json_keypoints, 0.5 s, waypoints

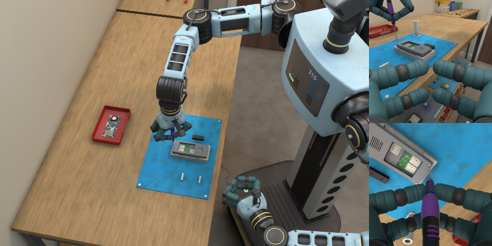R 507 -67 86, 1 -3 -100, 99 12 1, 3, tips 18 -10 107, 19 9 107, -19 5 109, -19 -4 109. L 375 142 76, 11 -99 -12, -99 -11 0, 3, tips 19 10 109, 19 -10 109, -19 -10 109, -19 10 109. Base. Camera 707 680 1135, -19 -59 -79, -95 31 0
{"right": {"points": [505.9, -63.5, 206.3, 495.9, -68.5, 86.2, 518.6, -65.7, 86.4], "thumb": [18.2, -9.7, 107.1], "index": [18.6, 9.3, 107.4], "middle": [-18.6, 4.8, 108.7], "ring": [-18.6, -4.4, 108.9]}, "left": {"points": [361.3, 260.0, 90.1, 363.3, 140.2, 76.1, 386.6, 142.9, 76.2], "thumb": [18.6, 10.0, 109.4], "index": [18.6, -9.6, 108.7], "middle": [-18.6, -9.7, 108.9], "ring": [-18.6, 10.2, 108.8]}, "base": [0.0, 0.0, 0.000]}

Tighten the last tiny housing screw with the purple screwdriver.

{"right": {"points": [514.3, -59.7, 206.3, 509.8, -68.6, 86.3, 524.9, -55.4, 86.4], "thumb": [17.7, 0.2, 99.6], "index": [27.6, -5.7, 94.4], "middle": [-18.6, -13.1, 92.2], "ring": [-18.6, 13.6, 91.6]}, "left": {"points": [361.9, 259.8, 90.2, 363.9, 140.1, 76.3, 387.1, 142.7, 76.4], "thumb": [18.6, 9.7, 108.9], "index": [18.6, -9.8, 108.9], "middle": [-18.6, -9.8, 108.5], "ring": [-18.6, 9.6, 108.6]}}
